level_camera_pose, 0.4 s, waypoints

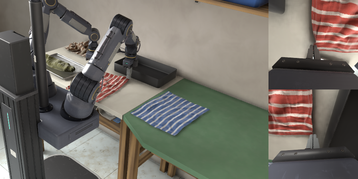R 26 884 1748, -2 100 -3, 39 3 92, 1. L -196 893 1840, 0 100 -1, -42 -1 -91, 2. Base. Camera 919, 3 49 87, 100 -7 0
R506721687498600497539503592001 L451723710500600499458499409002 B500500500

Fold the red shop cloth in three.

R506721687498600497539503592000 L451722710500600499458499409001
